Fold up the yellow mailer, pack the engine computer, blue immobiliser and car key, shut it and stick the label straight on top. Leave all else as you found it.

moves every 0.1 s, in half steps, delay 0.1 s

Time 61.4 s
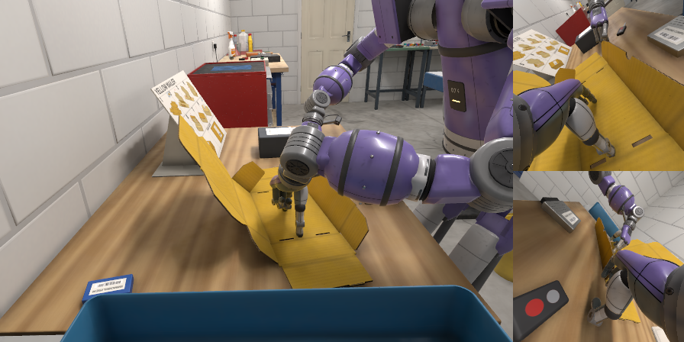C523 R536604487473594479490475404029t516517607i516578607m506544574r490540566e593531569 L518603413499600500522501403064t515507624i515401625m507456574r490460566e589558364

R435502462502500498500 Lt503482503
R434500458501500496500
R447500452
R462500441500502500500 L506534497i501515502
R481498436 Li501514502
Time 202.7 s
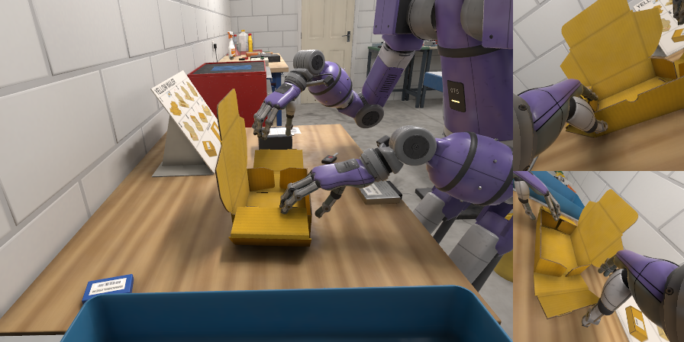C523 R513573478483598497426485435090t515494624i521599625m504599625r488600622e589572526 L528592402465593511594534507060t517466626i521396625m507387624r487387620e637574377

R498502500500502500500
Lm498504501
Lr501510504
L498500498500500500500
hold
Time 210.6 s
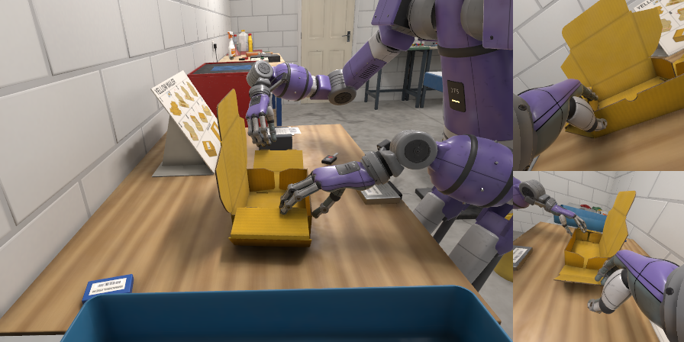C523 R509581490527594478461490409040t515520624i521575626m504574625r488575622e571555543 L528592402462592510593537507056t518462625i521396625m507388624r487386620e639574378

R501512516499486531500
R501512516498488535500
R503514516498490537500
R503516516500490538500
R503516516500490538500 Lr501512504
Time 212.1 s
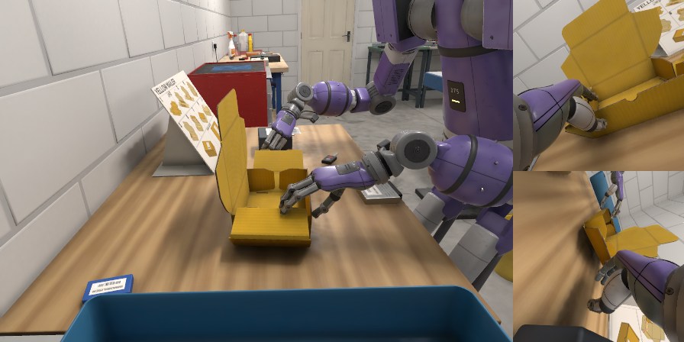C523 R508596497443582494490486402040t515519624i521575626m504574625r488575622e606565543 L528592402462592510593537507056t518462625i521396625m506387624r486386620e639574378

R496500462481500507500m500501500
R496496466479502508500
R496492466479502508500
R497488468481502505500
R497486468481500505500
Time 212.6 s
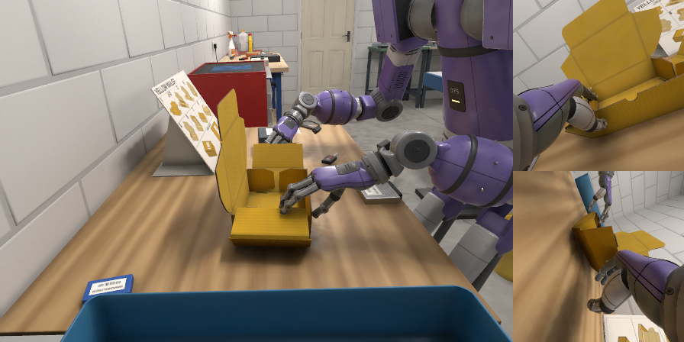C523 R507596488437576482490470405040t515519624i521575626m504574625r488575622e608569536 L528592402462592510593537507056t518462625i521396625m506387624r486386620e639574378

R497486468483502507500
R497486470485502507500 Lr500512504
R499490482490502504500
R499496492496500501500
hold
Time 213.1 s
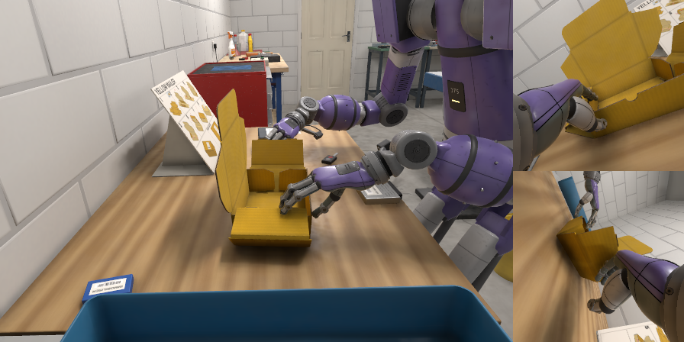C523 R507591479433568472491455411040t515519624i521575626m504574625r488575622e610572531 L528592402462592510593537507056t518462625i521396625m506387624r486386620e639574378

hold
R499496484496500501500t500497500i500502500m500503500r500503500
R499490468490500502500t500492500i500507500m500508500r500508500
R497486460486500500500t500493500m500508500 Lr501512504
R493484459484500501500m500507500
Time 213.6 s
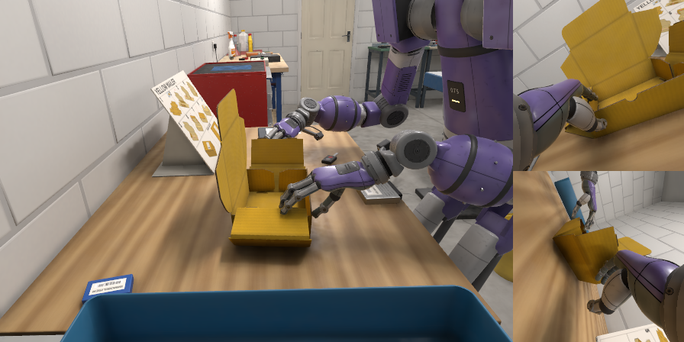C523 R507590476432567469492452413047t515516624i521577626m504578626r488578622e610573529 L528592402462592510593537507056t518462625i521396625m506387624r486387620e639574378

R493482457482500501500e494514464
R492480455480500501500e495514458
R494484450480498501500m500499500
R495490448480500501500i500502500m500498500
R496500450482500503500m500498500e497508472
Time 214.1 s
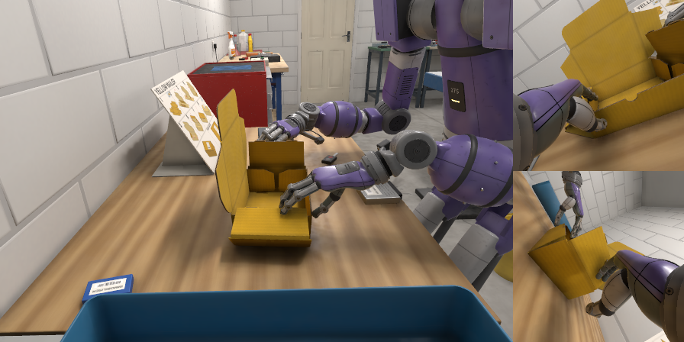C523 R505585464432560458493438422056t515512624i521580626m504584625r488582622e608576520 L528592402462592510593537507056t518462625i521396625m506387624r486387620e639574378

R498508452484500503500i501502499e493506485
R498514452496500501500
R498514454508500499500i501503500
R497512460522498496500
R497512468532498497500
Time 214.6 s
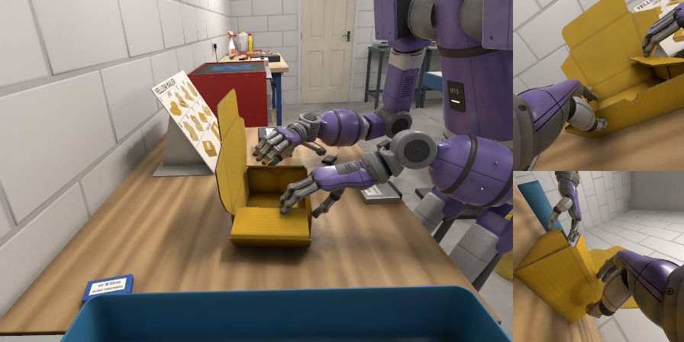C523 R505586451431556454493432427056t515512624i521582625m504582626r488582622e607578515 L528592402462592510593537507056t518462625i521396625m506387624r486386620e639574378

R496510476538500498500i501500500 Lr500513504
R497508484536500498500
R496506490524500498500i501499500
hold
Rt500502500
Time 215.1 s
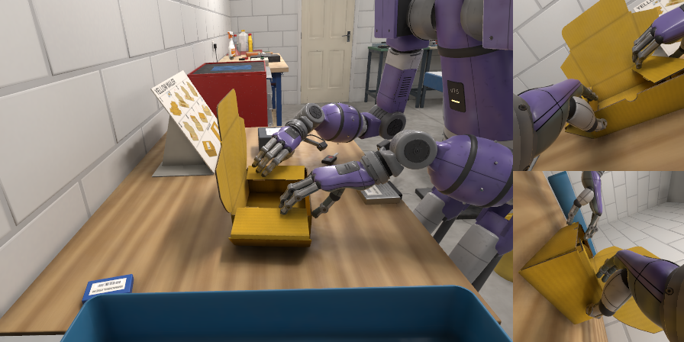C523 R504588446433568470492454412058t515510624i521583625m504582626r488582622e601578514 L528592402462592510593537507056t518462625i521396625m506387624r486387620e639574378

Ri501499501
R498502498502500500500t500501501i500499501m500497500r500497500
R498506498512502500500t500501500m500495500r500495500
R497510496522502500500m500495500e489500494
R497512494529500501500t500499500i500500499m500495500r500495500e480498501
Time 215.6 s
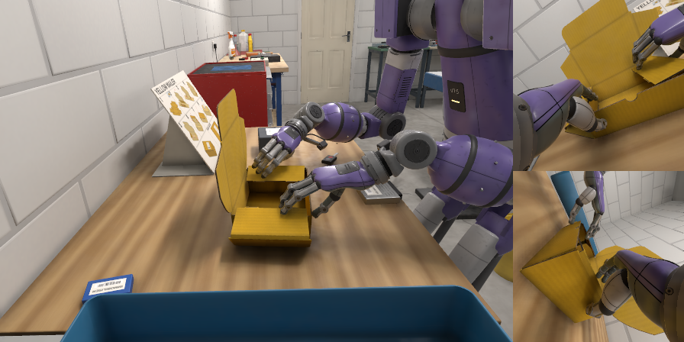C523 R504589446433569474492458410056t515511625i521583626m504580626r488580622e601578513 L528592402462592510593537507056t518462625i521396625m506388624r486387620e639574378

R495512497531500501500m500495500r500495500e481498495
R496512499529502501500i500501500m500495500r500495500e486500486
R496512499529502501500m500494500r500495500e485500492
R498514502525502502500m500494500r500495500e486498502
R499514504519500505500t501508499i500495500m500498499r499500500e491498508 Lm499502501
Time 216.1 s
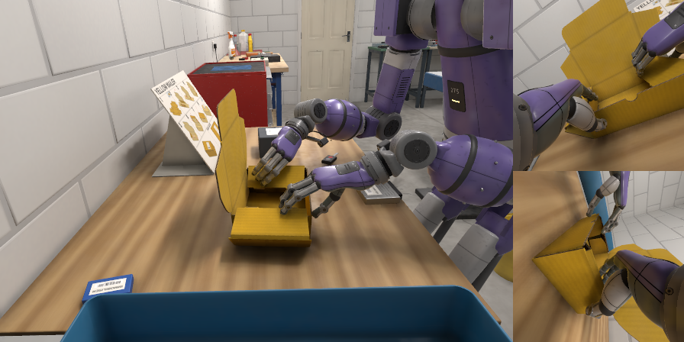C523 R504592446432573491491480402053t514510625i521584625m504572626r488573622e597578511 L528592402462592510593537507056t518462625i521396625m506388624r486387620e639574378

R498514502515500506500e497500505
R498514502511500504500r500502500
R499512504509500503500t500506500i500495500m500497500r500498500 Lm499501500
R499512506507500503500r500497500
R499510506507500503500t500505500i500494500m500496500r500496500
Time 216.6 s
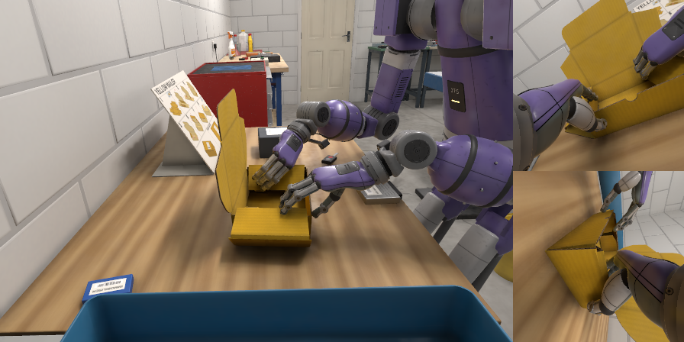C523 R504595448429570503491495401042t515518624i521580625m504570625r487571622e596578512 L528592402462592510593537506056t518462625i521396625m506388624r486387620e639574378

R499510506505500503500t500505499i500494499m500495499r500496500
R499508506505500503500i500494499m500494499r500496500
R499508506t500503499
R499506506502502500500t500503500i500495500m501495499r500498500
R499506506504502499500t500504500i500495500m501494499r500498500
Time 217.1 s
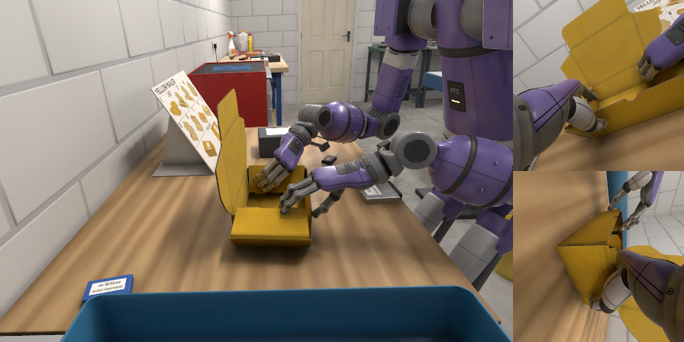C523 R504597449427568505491499400031t515524623i521574625m503566625r487565622e597578513 L528592402462592510593537506056t518462625i521396625m506388624r486387620e639574378

R499506504504500499500t500505500i500495500r500498500
Rt501507499i500494499m500493499r500497500
R499504504t501507499i500493499m500492499r500497500
Rt501508498i500493498m500491498r500497500
R498500500t501509498i500492498m500490497r500497500 L498500500500500500500
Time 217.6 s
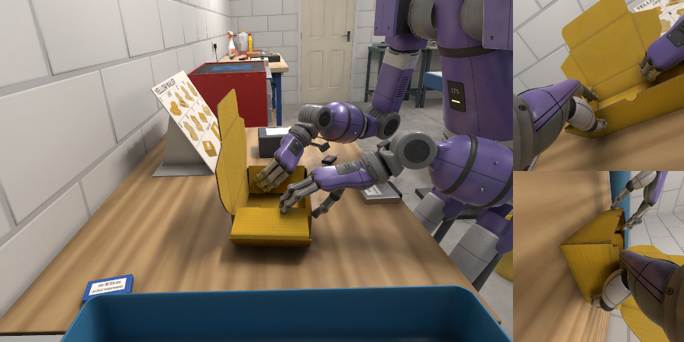C523 R504598450427568507491501400022t515530623i521569625m504564626r487561622e597578513 L528592402462592510593537506056t518462625i521396625m506388624r486387620e639574378

Rt501510497i500492498
Rt501512497i499492499m501490497
Rt501514496m501490497r500499500 Lm499502501r502507502
Rt502516495i500491498m501489496r500499500 Lt500499499
Rt502518495i500491498m500489496r500498500 Lt500500499m499501500
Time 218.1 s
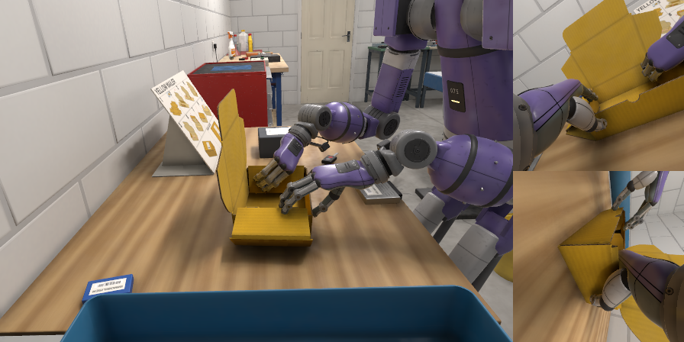C523 R504598450427568507491501400019t515530623i521566625m504562626r487558622e597578513 L527592402461591509592539506055t518462625i521396625m506389625r486391621e639574378

Rt502519494i500491498m500488496 Lt499500500m499500500
R500502500t502521493i499490497r500498500 Lt500500501
R501502504t502522493i499489497m501487495
R499504506t503523492r501496498
R499506506502500500500t503524491i500489496m501486494r501495498
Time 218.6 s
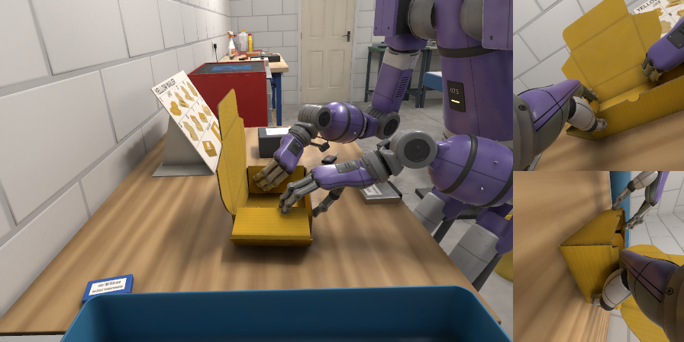C523 R504598450427568507491501400017t515531623i520564625m504560627r487557622e597578513 L527591402461592510592539506055t517463625i521396625m506390625r486391621e639574378

R499508506504500499500
R499508508t504524491i500488496m500485493 Lm499500500
R499508506502502500500
R499508504502502500500t505525490i499487496m501484493r500494498
hold
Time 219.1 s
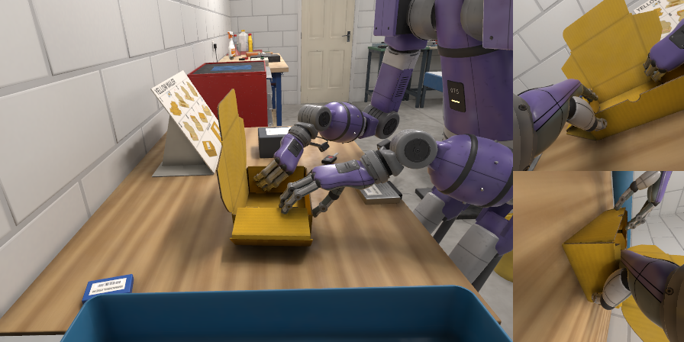C523 R504598451427568508492502400012t514534623i521562624m503560627r488557622e597577514 L527592402461592510592539506055t518462625i521396625m506389625r487391621e639574378

R499506504t506526489i500487496m501483493
Rt507527488m501483492r501493497
Rt507528487i500487495
hold
Rt507529487i499486495m500482491
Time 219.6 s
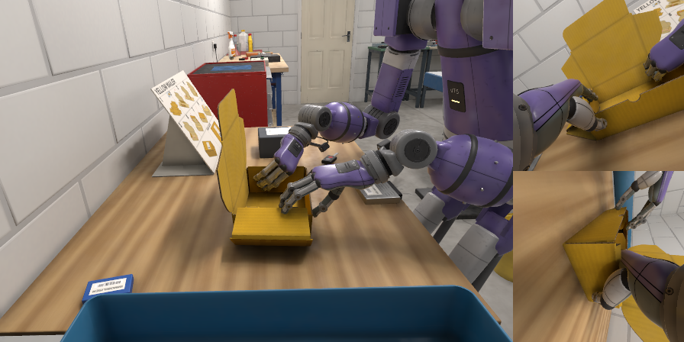C523 R504598451427568509491503400010t513535622i521560625m504558627r487556622e597577514 L527592402461592510592539506055t518462625i521396625m506389625r487391621e639574378

Rt507530486i499486494m500482490
R500508502 Lm499499500r500507503
R500510502t507524490i499490496m498484492
R502516500t506518493i498495499m495486493r501495498
R500518500t506515495i499497499m496487493 Lr501508502
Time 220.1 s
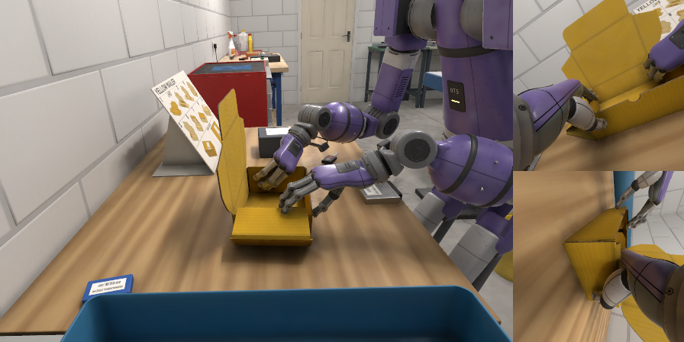C523 R503598451426567509491503400007t515536622i522558624m510557626r487555622e597577514 L528591402461592510592539506055t518462625i521396625m506389625r486391622e639574378

R500520500t507513496i499499499m499488494 Lm498500500
R498522502t507511497m500489495r501496498
R498524502t507511497i500501501m500490496r501497499
R498526502t502510497i500498500m500493498r500499500
R498528502m500494498r500499500
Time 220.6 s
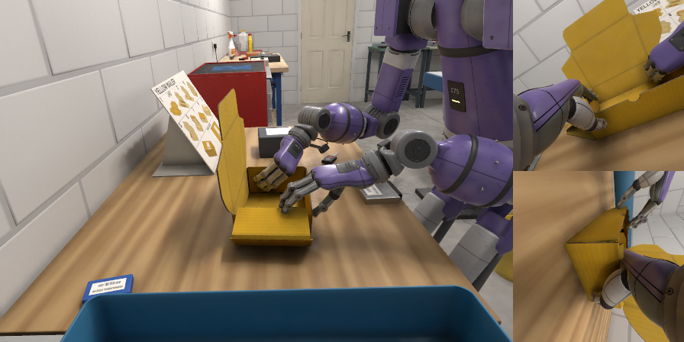C523 R503599451427568508491503400009t515534623i520559624m504555625r488555621e597577514 L528591402461592510592539506055t518462625i521396625m505389625r486391622e639574378

R498528502t501510497 Lm499500500
R498530502
R498532502t503509498
R499532504r500499500
R499532504i500501500
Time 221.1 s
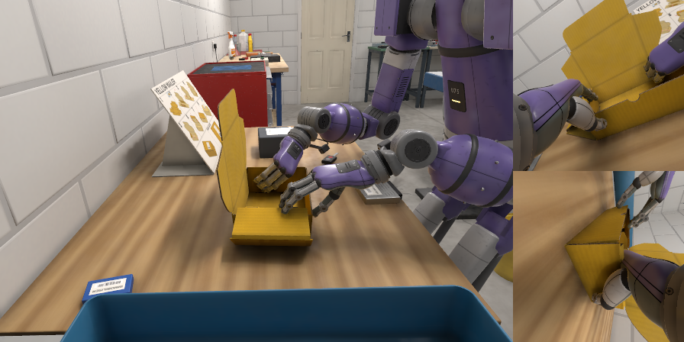C523 R504600451428569509490503401007t512533623i520557623m504553625r487554621e596578513 L528591402461592510592539506055t518462625i521396625m506388625r486391622e639574378

R497532505
Rr500499500
hold
hold
R497526505 L499500496515506493500
R497522507501496506500 L499492494529510491500
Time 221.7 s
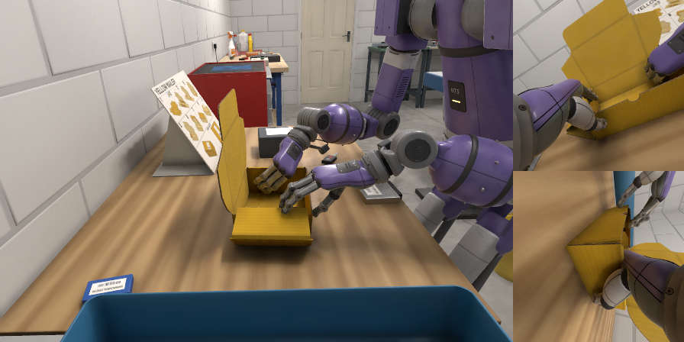C523 R504601451429570509490503401008t512533623i520558623m504553625r487553622e596578513 L528592402461592510592539506055t518462625i521396625m506388625r486391622e639574378

R497520507t504511497i500498500m501495499r500498499 L498486490535514488500
R497516509 L497486492535514488500
Rm500495498 L495484495536514488500r500506502
R499518506499496506500t503511497i500498499m500494497 L495484497535512488500m500502500r501504501
Ri500499500 L496486499529510489500
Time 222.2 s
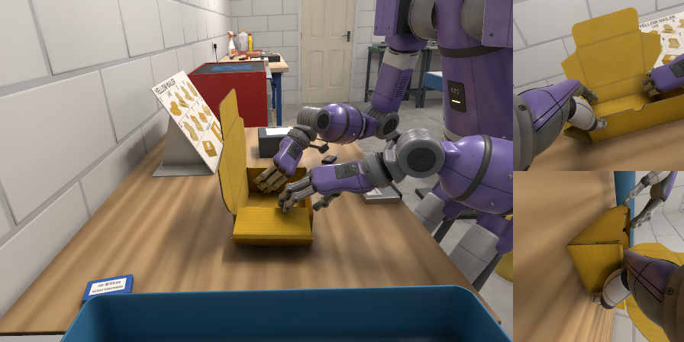C523 R504601451429570509490503401006t513533623i520556624m504553626r487554622e596577514 L528588401471588538595529505055t518462625i521396625m505389625r487395623e635567362

L494488503521508490500
L495492507514508489500
L497494509511506490500
L497496507
hold
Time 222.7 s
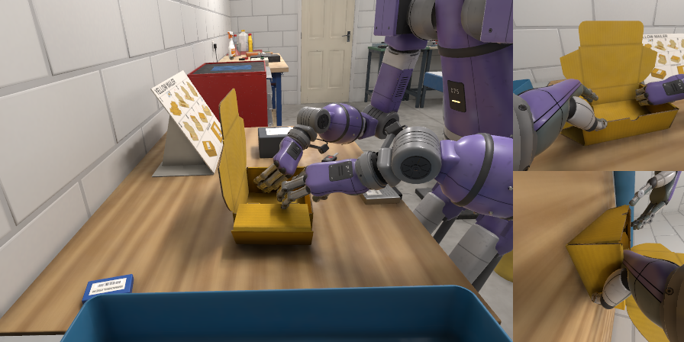C523 R504601451429570509491503400006t513533623i520555624m504553626r487553621e596577514 L528584402482581555598520502054t518462625i521396625m505390625r488397623e631562355

hold
hold
L498500512499502494500
L495498521498506490500
L494494527496506488500
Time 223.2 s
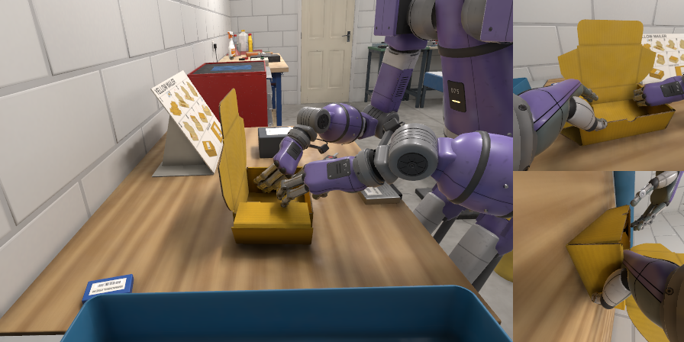C523 R504601451429570509491503400006t513533623i520555624m504553626r487553621e596577514 L528584404485582555598517501054t518462625i521396625m505390625r488397623e630563355

L494494525496506488500
L494494525498506488500
L493496521498504488500
L496498515
hold
